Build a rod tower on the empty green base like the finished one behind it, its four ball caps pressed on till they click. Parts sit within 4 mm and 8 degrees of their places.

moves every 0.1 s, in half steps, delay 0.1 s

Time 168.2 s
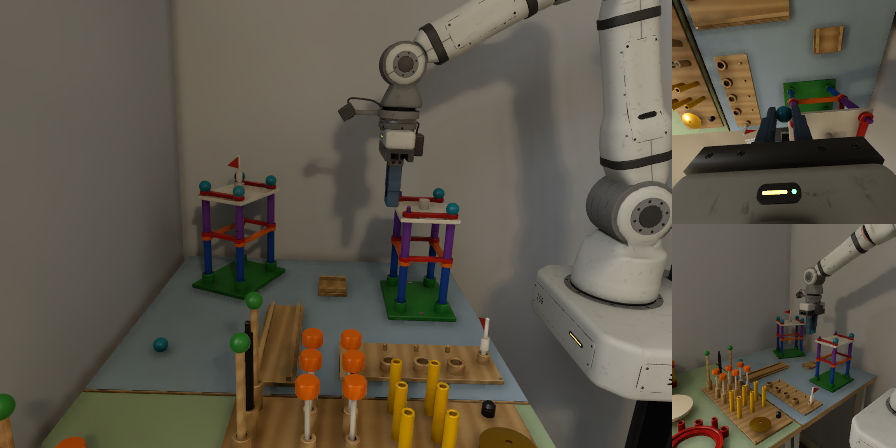C517 R529553461500600499500501600022e611454462

R534500519
R516508510
R504508503
hold
hold
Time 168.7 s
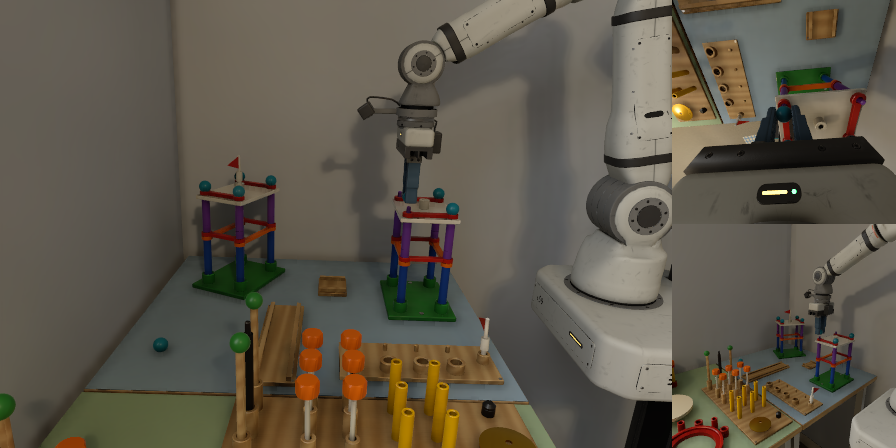C517 R536553465500600499500501600022e618453463

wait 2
R500502500
R500506500
R501510502
R501510502
R500510500
R500510500
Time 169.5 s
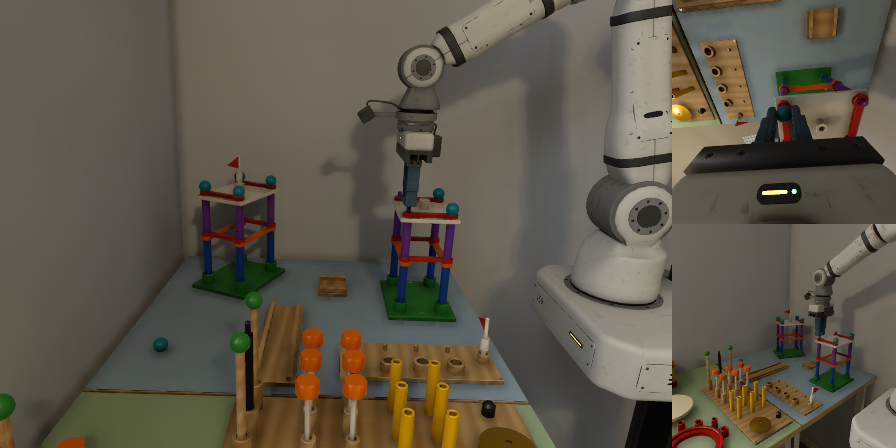C517 R536555465500600499500501600022e618453463

R500510500
R500510500
R500508500
R500506500
hold
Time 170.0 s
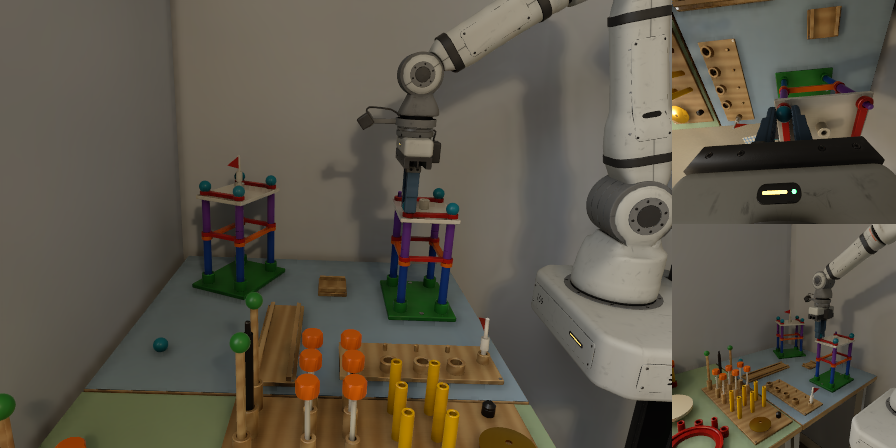C517 R536557465500600499500501600022e616453463

hold
R500508500
R500514500
R500518500
R500522500500500500500
R502522499
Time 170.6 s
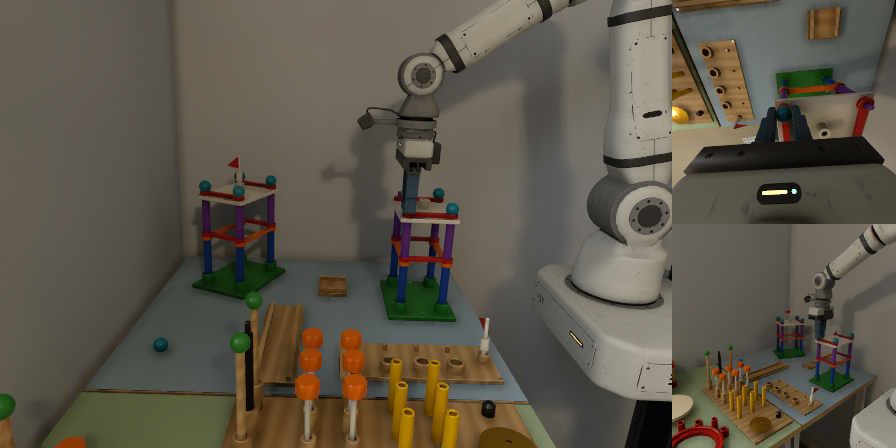C517 R536558465500600499500501600022e616453463

hold
hold
hold
R500510500
R500502500
R500500500
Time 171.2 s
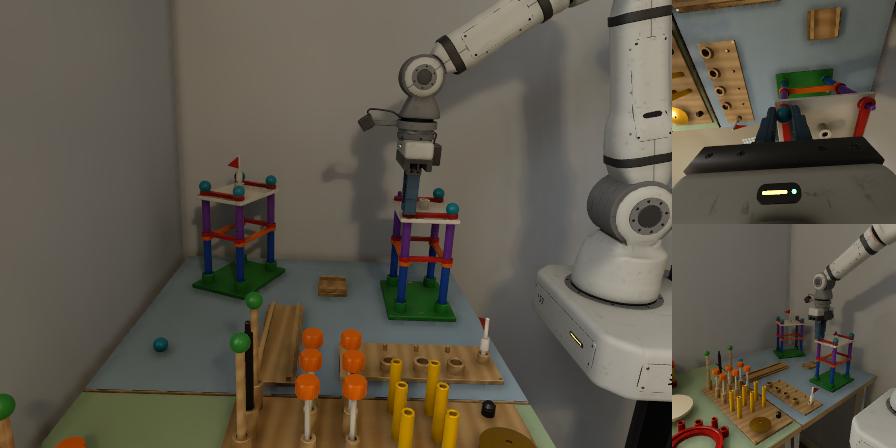C517 R536558465499600499500501600021e616453463

R503500501500500500516
hold
hold
hold
hold
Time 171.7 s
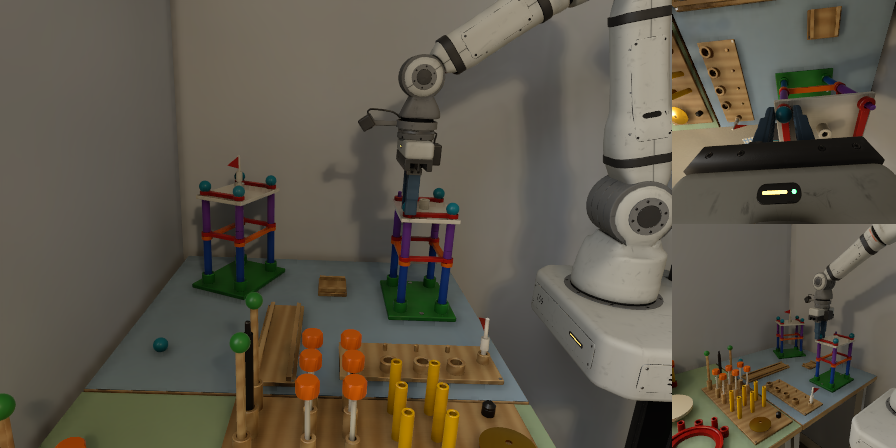C517 R536558465499600499500501600030e616453463

hold
hold
hold
R500482500
R500466500
R500460500
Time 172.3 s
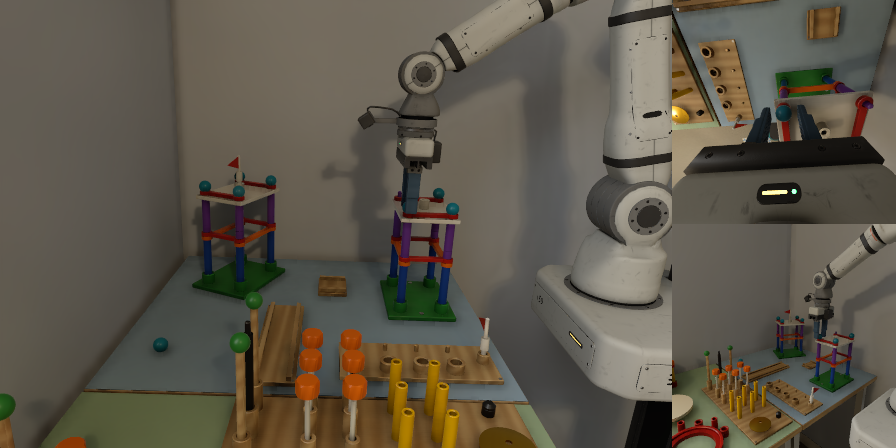C517 R536556465500600499500501600037e617453463

R488468495
R425492471500500504500
R361518447500500509500
R345538441501500511500
R368544450499500512500
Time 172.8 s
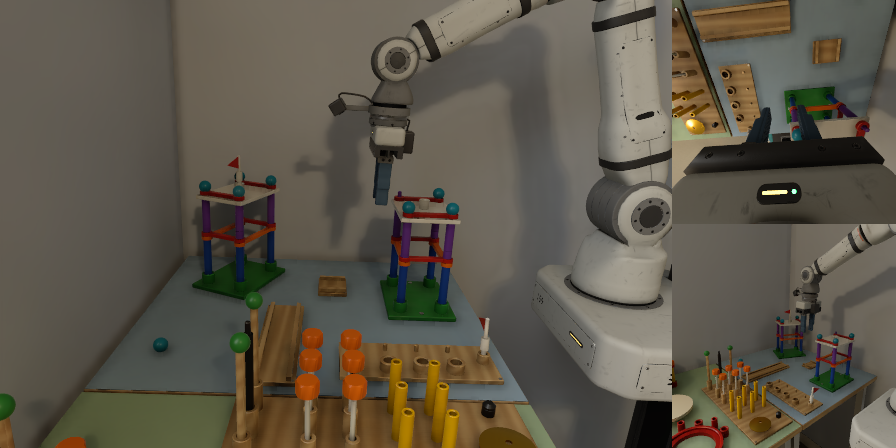C517 R518553458496600500500500600037e608455462

R386544456499500512500
R387550458499500512500
R387554458499500512500
R391554461499500512500
R393554460500500509500
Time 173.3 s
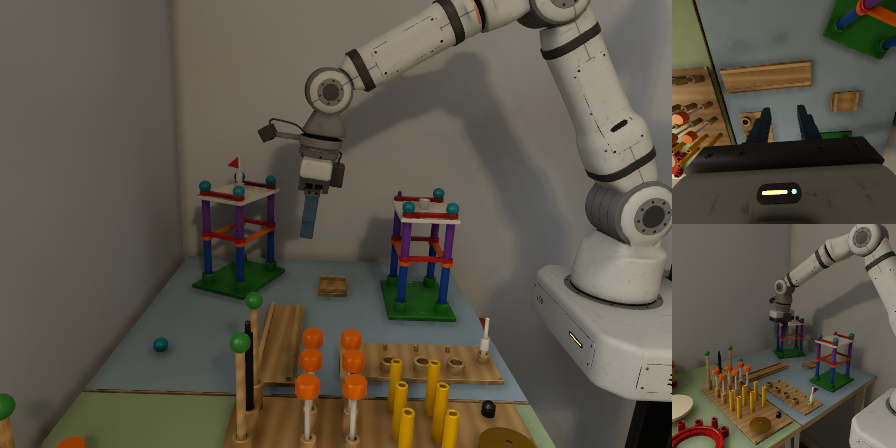C517 R488565447487599499500501600037e581467457

R392556458500500509500
R392558458499500512500
R393560460499500512500
R394562462499500512500
R396564463499500512500
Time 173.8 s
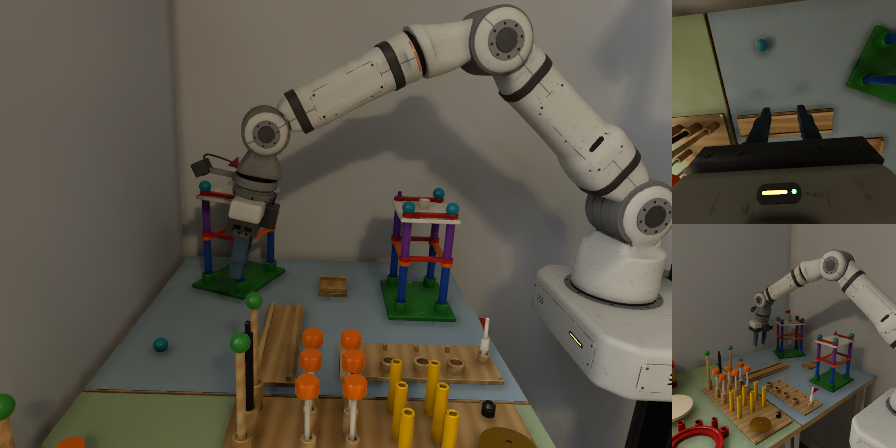C517 R461580437480598499500501600037e559486451

R402566464501500511500
R410564467500500509500
R428556473
R451546482500500504500
R472532489
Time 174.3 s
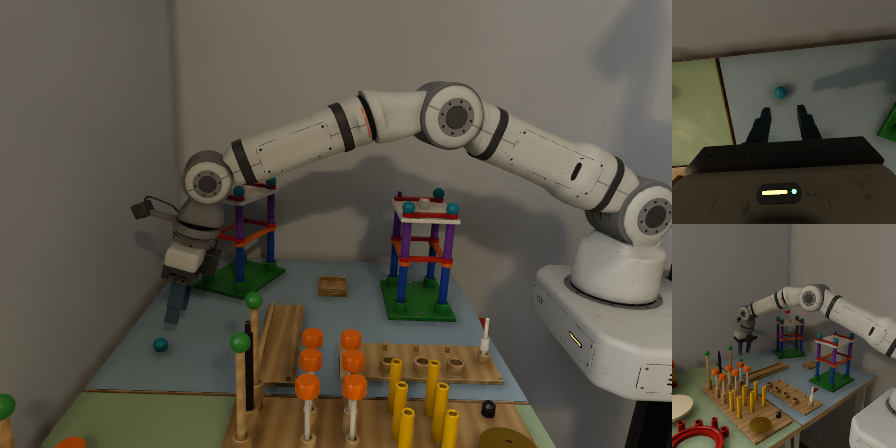C517 R439595428474597499500501600037e543513446

R487520496
R496508500
R498502501
hold
hold
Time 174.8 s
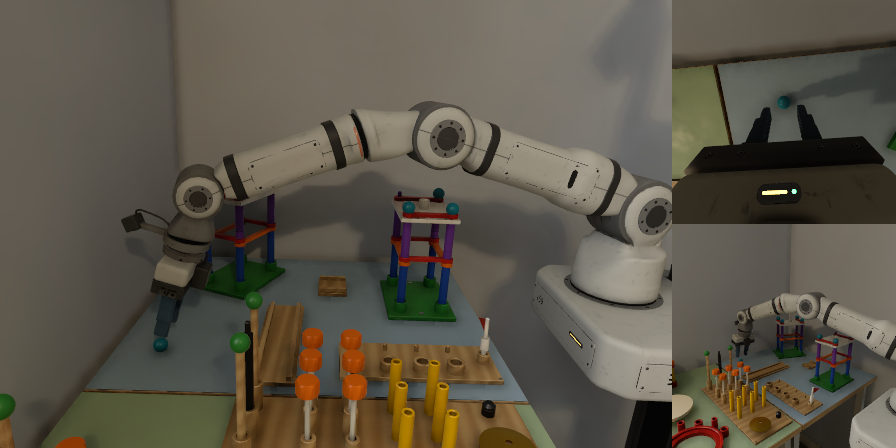C517 R436599428473596500500500600037e540521444

hold
R497512499
R493526499
R489538501
R489538501
R492530502
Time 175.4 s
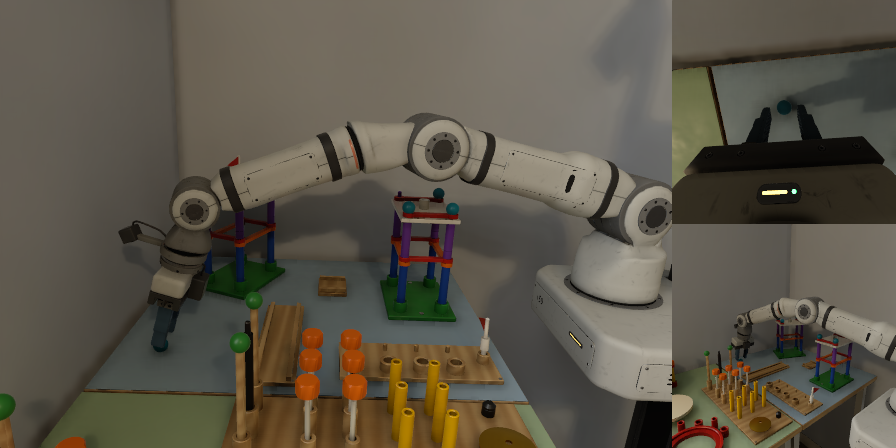C517 R434605428473596500500500600037e539526444

R494518501
R498508501
hold
R500498500500500500463
hold
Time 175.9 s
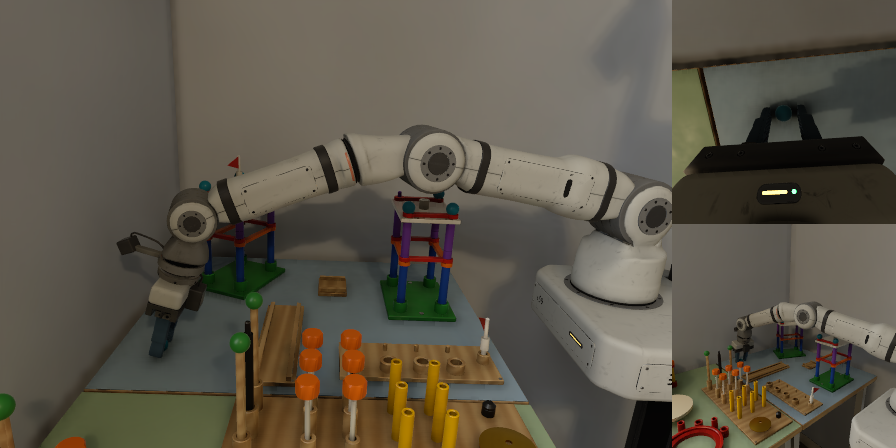C517 R433608428473596500500500600037e538531444

hold
hold
hold
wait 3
R502486499
R504472503
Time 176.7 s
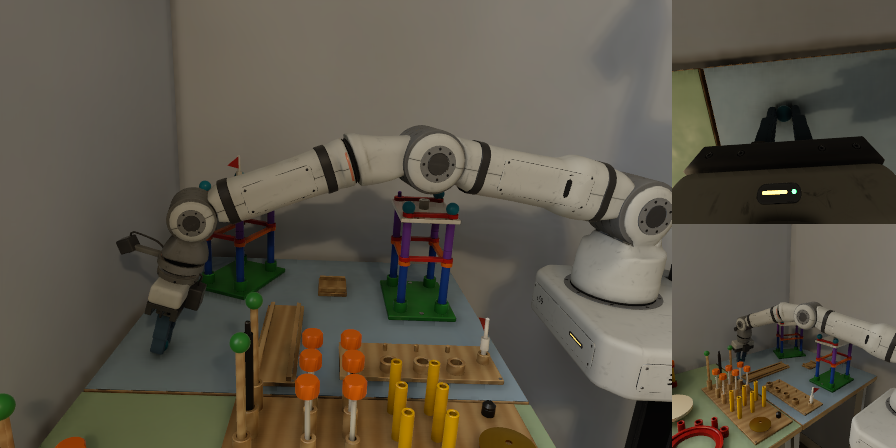C517 R433608428473596500500500600022e538531444

R521454514
R544444529
R570434546
R586434555
R595436560
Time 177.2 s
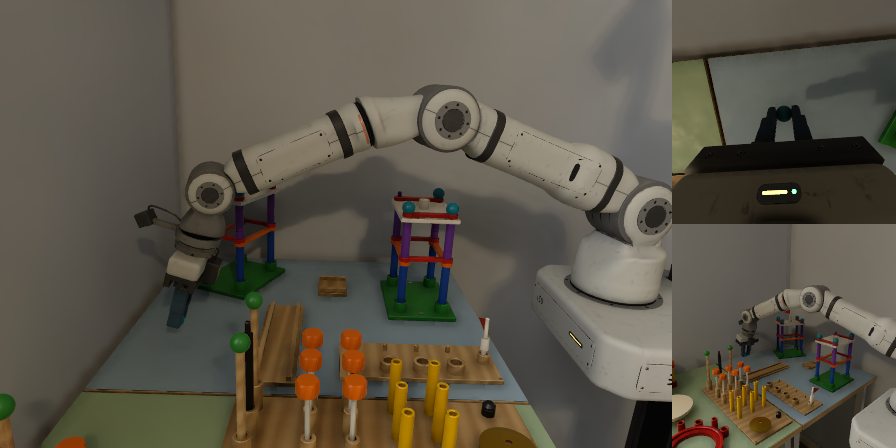C517 R441597433472596500500501600022e544511447

R596438562
R597442563
R598444565
R598446565500500500500
R598446565
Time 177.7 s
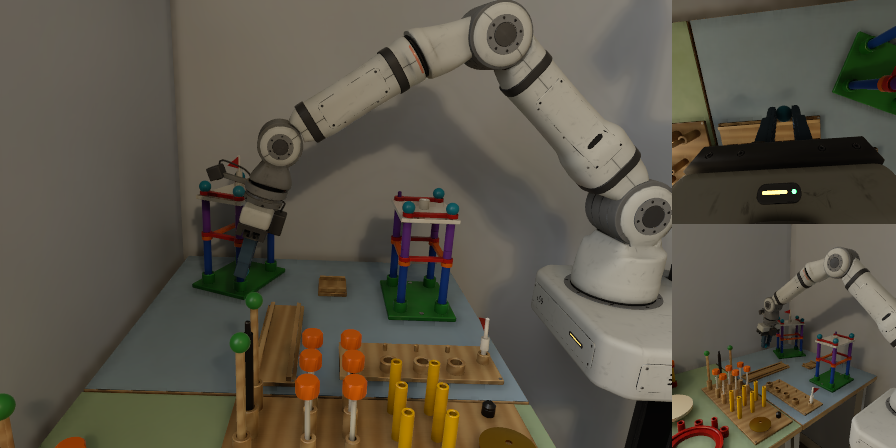C517 R466581449472596499500501600022e563481456

R598446565
R598448565
R598448565
R598450565
R598452567
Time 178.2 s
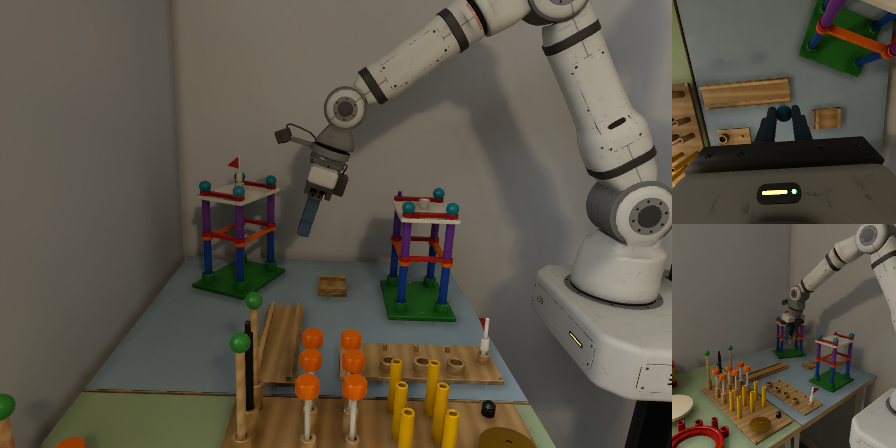C517 R491568466471596499500501600022e587463464

R600454566
R601454568
R599456569
R598460567
R591468562
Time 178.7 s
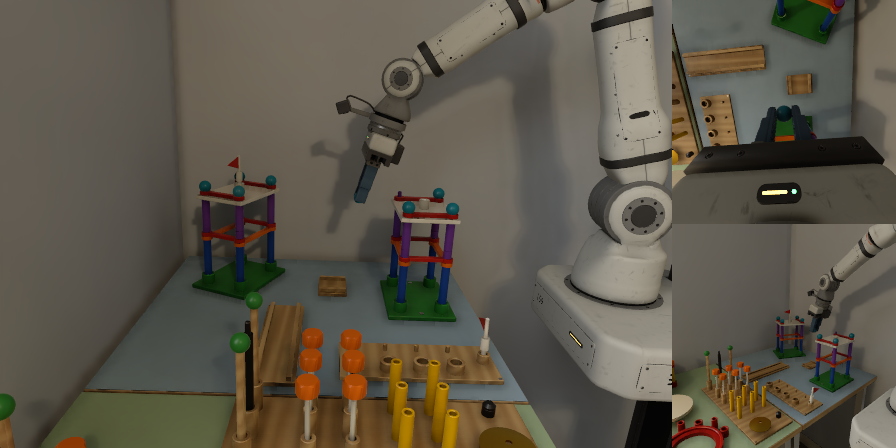C517 R517556483471596499500501600022e612454467

R575478552
R558490540
R536500527
R518506513
hold
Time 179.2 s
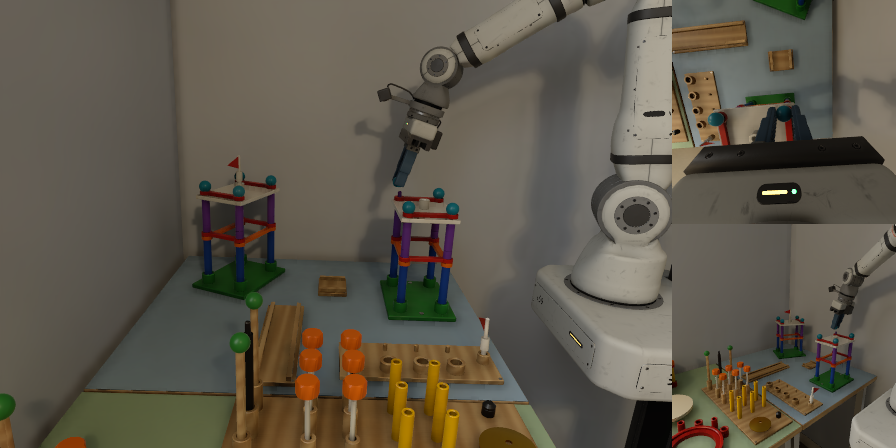C517 R535552494471596499500501600022e627452465

R501502502
hold
hold
hold
R498502501
R498506501
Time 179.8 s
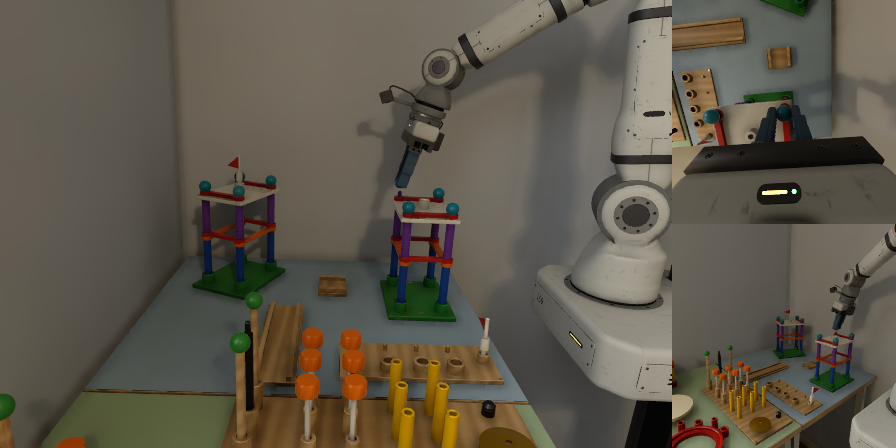C517 R535552495472596499500501600022e627452465

R500510500
R500512500
R500510500
R500510500
R502510499
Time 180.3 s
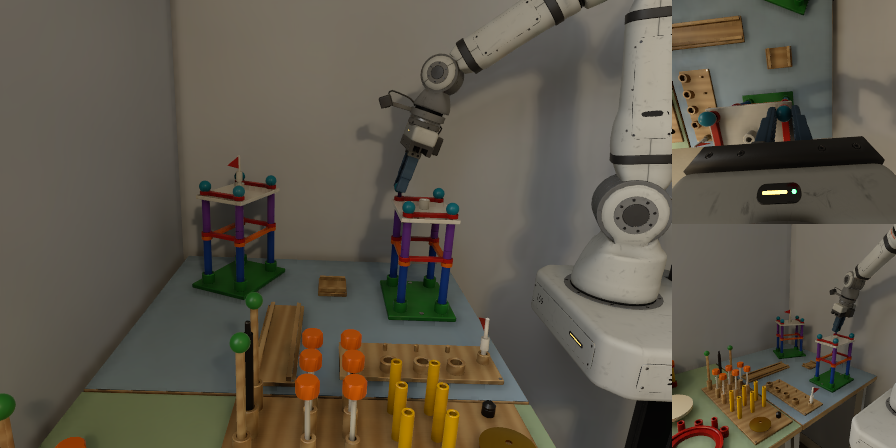C517 R535555495472596499500501600022e626452466

R502510499
R500508500
R498506501
hold
hold
R500508500
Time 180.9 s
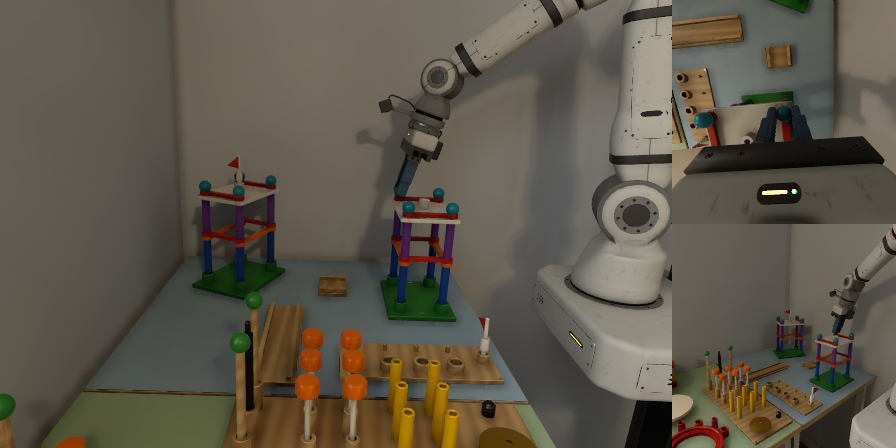C517 R535557495472596500500501600022e625452466

R500514500
R500518500
R500524500
hold
R502522499
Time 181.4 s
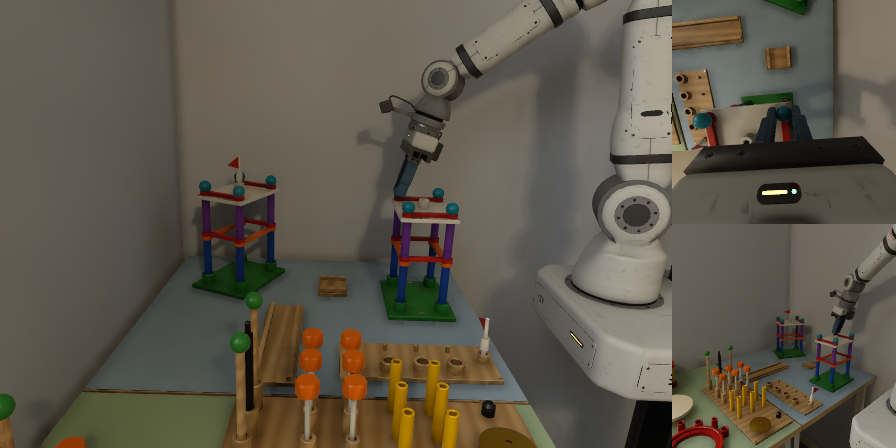C517 R535557495470596500500500600022e625452466

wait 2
R502512499
R502504499
R502502499
R500502500499500498515
hold
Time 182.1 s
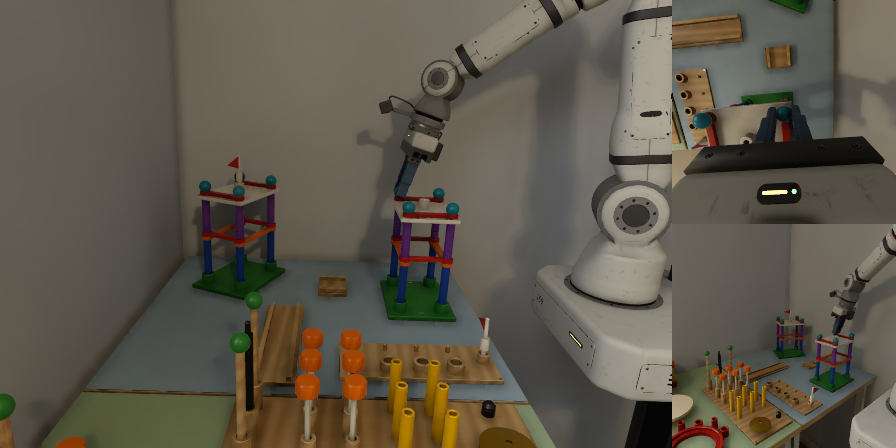C517 R535557495471596500500500600022e625452466

hold
hold
hold
hold
R500482500
R500462500
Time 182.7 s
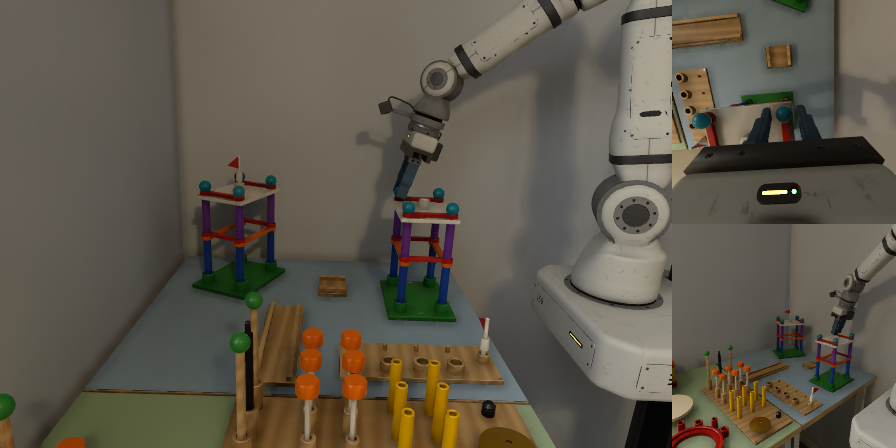C517 R535558495472596499500501600037e625452467

R502448499
R504450491499504498492
R521466449495530494500
R539484400490560489500
R549496379487572488500
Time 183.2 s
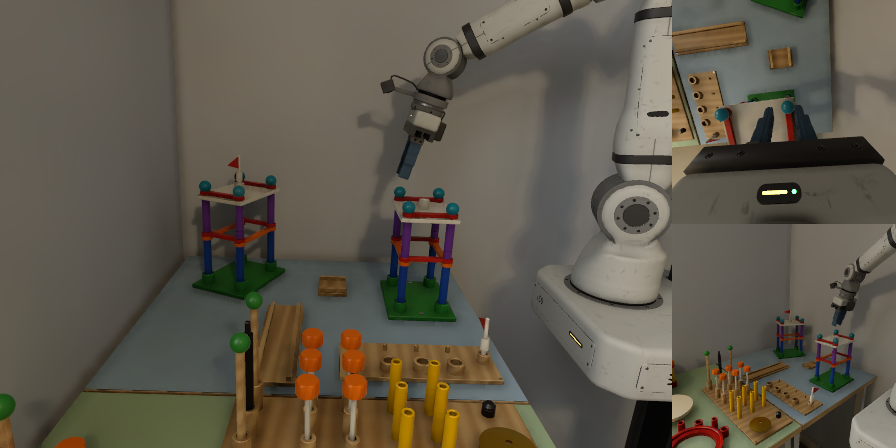C517 R537547491474596500508502600029e632451464

R545502393487570488500
R541510403487566488500
R539516404487564488500
R539520404487564488500
R539526404487564488500
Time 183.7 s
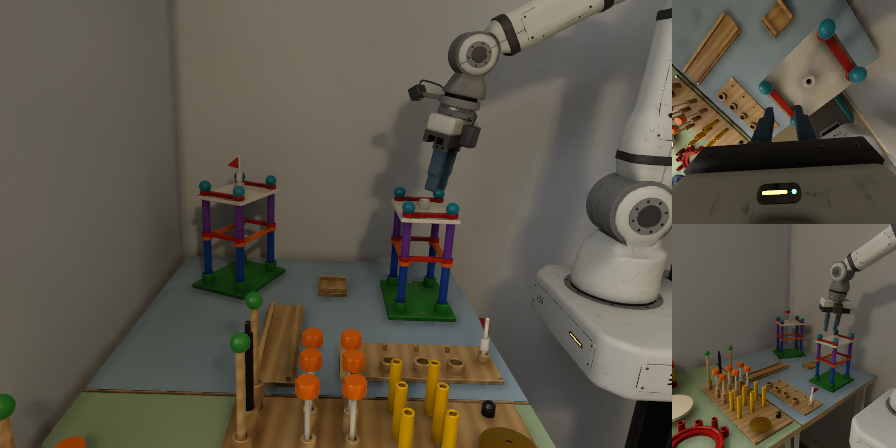C517 R548548464485599503564507576029e641452463

R538534402487564488500
R538542402487564488500
R538554407487562488500
R537568408487560488500
R532582417488552490500
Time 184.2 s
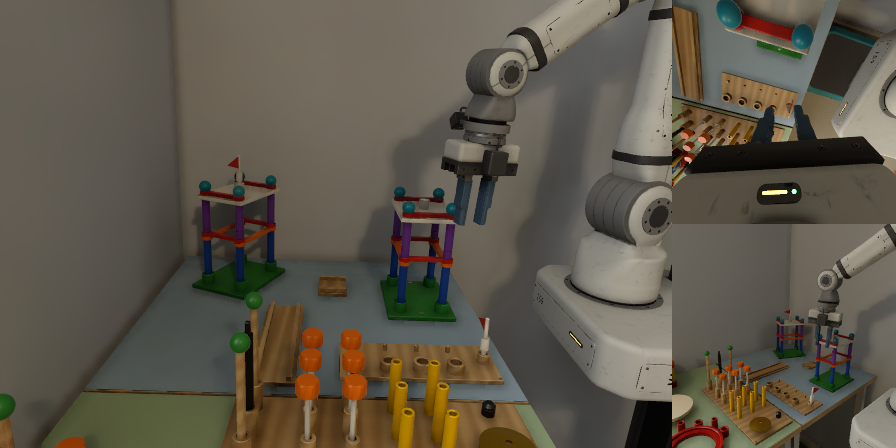C517 R558557440496600499595504530029e637452463

R525596434492538493500
R518596455494522496500
R510584475
R504560491497502499500
R502536499
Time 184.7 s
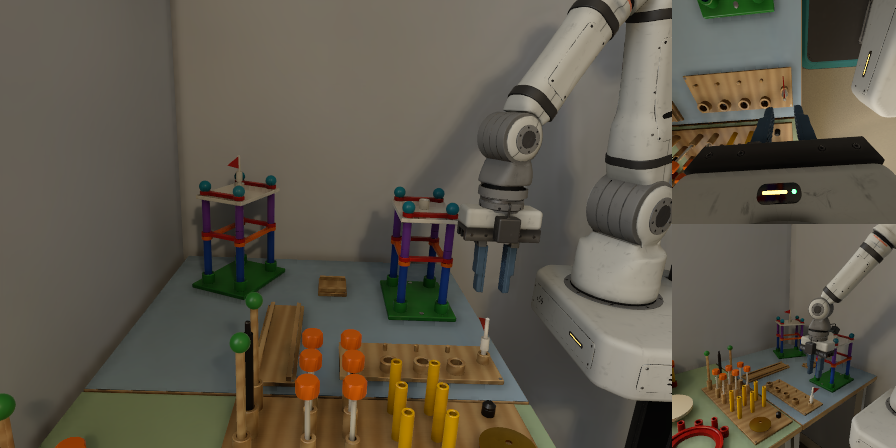C517 R564579425500600494600500501029e620453456

R500518500
hold
hold
hold
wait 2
R500516500500502500500
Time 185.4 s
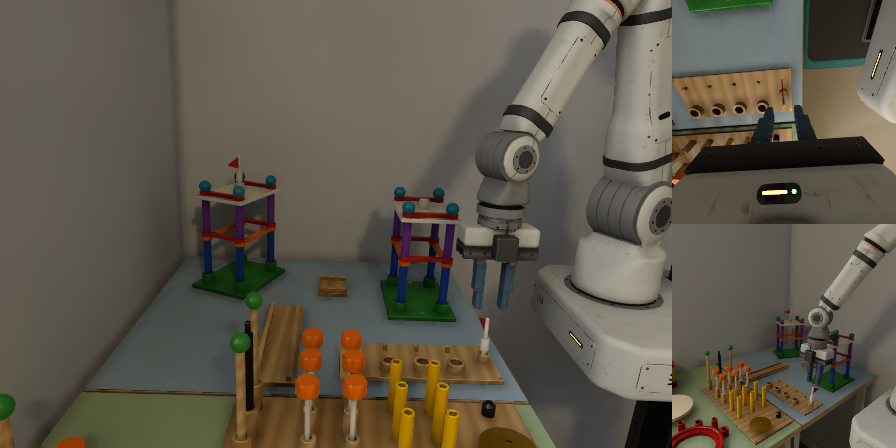C517 R564585425500600494600500501029e616454454

R499532498498502501500
R498550496496502500500
R500556496
R501558497497500499500
R501552497
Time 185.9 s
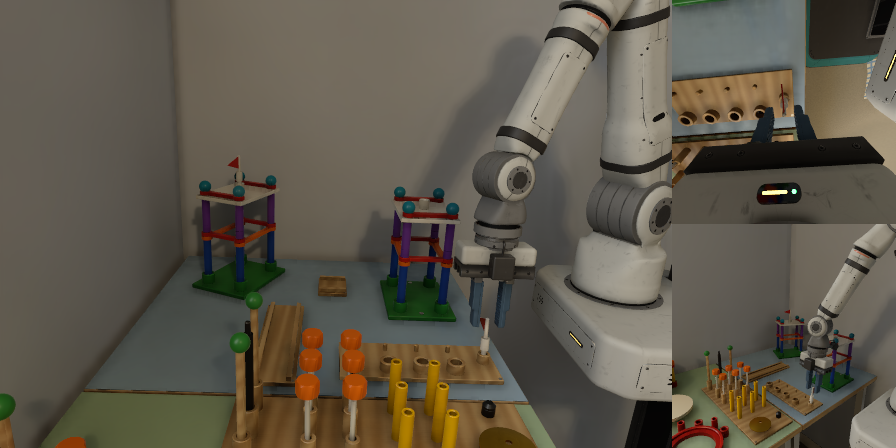C517 R564594424500600492600500499029e607456450

R501536497
R501520497
R500508500
hold
hold
